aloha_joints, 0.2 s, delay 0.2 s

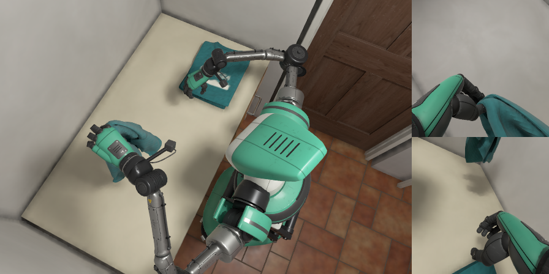R joints 80 83 -60 122 100 -63 -8, 449 -242 986, -1 2 -100, 69 72 0, 34, tips 15 22 124, 21 71 125, 4 72 125, -12 72 122, -28 74 109. L joints 150 62 -90 106 77 -55 41, 524 188 1408, 73 -19 -66, -63 19 -76, 1, tips 16 -36 125, 22 -52 126, 4 -52 126, -13 -48 122, -28 -49 109. Torso joints 214. Base. Camera 143 349 2187, 14 -33 -93, -90 -43 2
[2.620, 1.083, -1.563, 1.845, 1.339, -0.953, 0.717, 0.01, 0.016, -0.036, 0.125, 0.022, -0.052, 0.126, 0.004, -0.052, 0.126, -0.013, -0.048, 0.122, -0.028, -0.049, 0.109, 1.392, 1.449, -1.053, 2.127, 1.738, -1.105, -0.141, 0.36, 0.015, 0.022, 0.124, 0.021, 0.071, 0.125, 0.004, 0.072, 0.125, -0.012, 0.072, 0.122, -0.028, 0.074, 0.109, 0.214, 0.000, 0.000, 0.000]

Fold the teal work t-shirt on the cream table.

[2.617, 1.087, -1.562, 1.848, 1.331, -0.946, 0.721, 0.00, 0.020, -0.078, 0.104, 0.019, -0.027, 0.114, 0.005, -0.040, 0.120, -0.013, -0.048, 0.122, -0.028, -0.049, 0.109, 1.391, 1.450, -1.053, 2.127, 1.738, -1.105, -0.141, 0.36, 0.015, 0.022, 0.125, 0.021, 0.071, 0.125, 0.004, 0.072, 0.125, -0.012, 0.073, 0.123, -0.028, 0.074, 0.109, 0.214, 0.000, 0.000, 0.000]
